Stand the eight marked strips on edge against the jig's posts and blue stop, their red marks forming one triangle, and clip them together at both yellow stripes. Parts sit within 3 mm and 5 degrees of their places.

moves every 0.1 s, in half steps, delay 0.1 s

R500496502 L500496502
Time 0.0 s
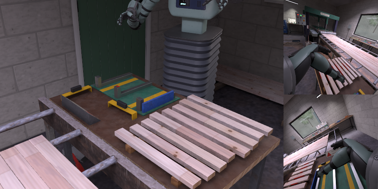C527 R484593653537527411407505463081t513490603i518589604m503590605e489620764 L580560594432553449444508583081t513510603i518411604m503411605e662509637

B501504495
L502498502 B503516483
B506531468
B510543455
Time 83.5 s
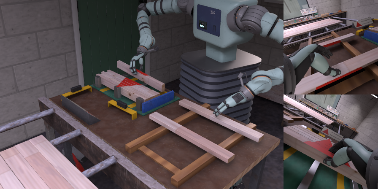C527 R495656625507591459423479440015t513524605i518552605m503552606e505591724 L587659523459583537571504570051t512492605i517429605m503429605e688600544

Rt502516495 L512518502e504504510
Rt502515495 L504504501e501504504
Rt502514496i499491497 Le500502502
R500496502m500496498
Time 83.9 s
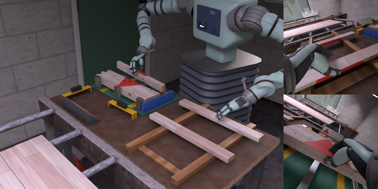C527 R495656624507591459423479440016t514524605i518552606m503552605e505591724 L588661523458583537571506570051t512492605i517429605m503429605e688601546

R500500502 L500498502
R501508496498500500500t501514496 L501504504
R501516492496498499500t501516495 L499508506
R500520490496498499500i499490497 L499510506
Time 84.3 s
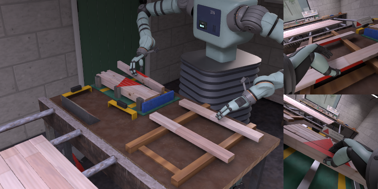C527 R495659623508590458423479440016t514524605i518552606m503552605e505593723 L588663524458583537571506570051t512492605i517429605m503429605e688602546

R502520489494498501500t502517495m500495499 L499510506
R505520491496498501500 L499510504
R507518493 L501510504
R509514492t502515495 L500508502
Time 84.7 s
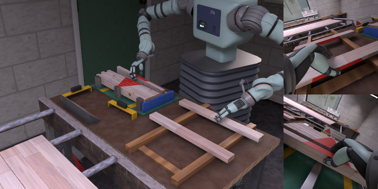C527 R496664621508589456424477440015t514524605i517552606m503552606e507599722 L587666525458583537571505570051t512492605i517429605m503429605e687604547

R509508492t501513496i500491497m501496498 L500506502
Rt501512496i500492497
R504498499t501511497i500493498m500497499 L502500502
Rt502514496i500492497 L502498500
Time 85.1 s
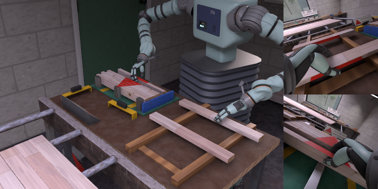C527 R496665620508589456424477440016t513524604i518552605m504552606e507601721 L587667525458583537571506570051t512492605i517429605m503429605e687605547

Rt502519494i499489496m500495498
Rt502520493i499487495m501494497
Rt502520493
Rt503521493
Rt503522492i500486495m500493497 L502498500
Rt503523492
Rt503522492
Rt503521493m500493498
Rt503520494i500487496m500494498
Rt501510497i500493498m500497499 L500500500t500496500i500505500m500505500
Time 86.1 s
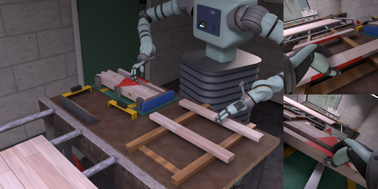C527 R496665620508589456424477440015t513524604i517552606m503552606e507601721 L588667525458583537571505570051t512492605i517429605m503429605e687605547

Rt500500499i500499500m500500499 L502504502
R504494499496502503500t500499500i500501500m500501500 L502506502i500505500m500505500
R504492499493504509500t500499500i500502500m500502500e509514507 L502502502t500496500i501500500m500501500
R506492501493508517500t500499500i500502500m500502500 Lt500496500i500499500m500499500
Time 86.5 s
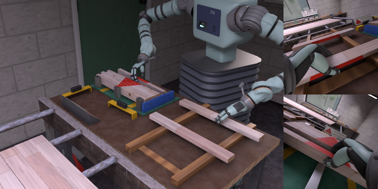C527 R497665620503588453424472442020t513522605i517554606m503554606e508602721 L588669525458583537571505570042t512488605i518433605m503433605e687605547

R506492501490512526500t500498500i500503500m500503500 Lt500496500
R506490501487514531500t500493500i500509500m500509500 Lt500496500
R507490503485514531500t500488500i500514499m500514500 Lt500495500
R502492498488512526500m500513500 Lt501492499i500506500m500503500
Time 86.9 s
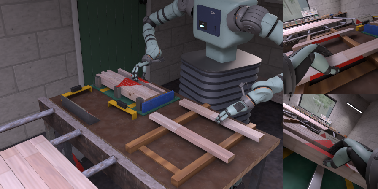C527 R497663620479582446427451453038t513514605i517564605m503564606e516613724 L588668525458583537571505570040t512485605i518432605m503432605e687605547

R494494491493508517500 Lt502477494i500516497m500509498
R487498484495504509500 L500498500t504465486i500526493m500515496
R480498477t500499500e488506478 Lt504462484i499527492m500515496
R480498475e484502474 Lt504461482i499528491m501516495
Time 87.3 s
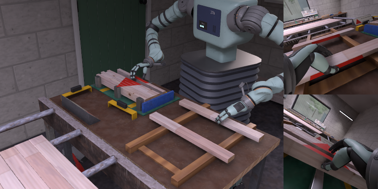C527 R494662616473579445429445457048t512509604i517569605m503569606e517618721 L588669525458583537571505570036t513482604i518434605m503434605e687605547

R486498478e488504478
R492496479t501501500 L500486502
R495496483t501502500 L500468502
R503494493 L491452497502500498500
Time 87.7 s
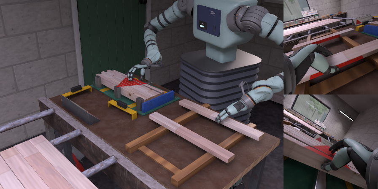C527 R492662611473579445428445457048t512509604i517569605m503569606e515619717 L588664525458583537571505570035t512482604i518435605m504434605e688604547

R515492508 L476444492505500495500
R522478513 L457448487511498492500
R525454506 L440462482514496488500
R526442488496498503500t500499500e491490497 L428468482516494485500
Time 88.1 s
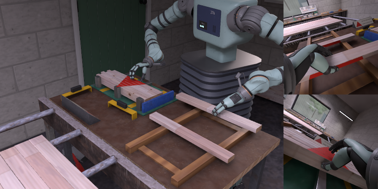C527 R496657613473579445428445457047t513510604i517569605m503569606e516618719 L579656522463583542570495571035t512482604i518435605m504434605e682604538

R524442464493494507500e486500478 L420470483517494483500
R523448445489492510500e489516461 L415470490519494483500
R524458435488492510500e494524450 L415470498519494483500
R523464431486492512500e494526442 L418468506519494483500t506461482
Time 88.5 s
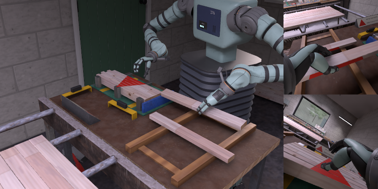C527 R501646601471573438434438457047t513509604i517569605m503569606e514620711 L561651520472580553565475572035t512482604i518435605m504434605e662604520

R523466431486490512500e496524440 L421468511519494483500
R525468431486490512500e496520440 L420468519519494483500
R523468431484490513500e496516438 L417468528519496483500
R523468431484490513500e498514438 L415468536519494483500
